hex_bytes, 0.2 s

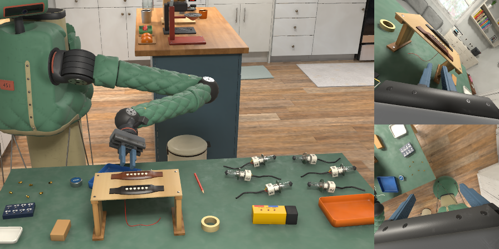R -670 451 1318, 0 100 0, -99 0 11, 110. L -188 704 1208, 11 28 -95, -85 -47 -23, 23. Camera 834, 0 43 90, 100 0 0

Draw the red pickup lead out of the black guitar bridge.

8037F98028008007FF00076A7DA8A177298BB18CA2
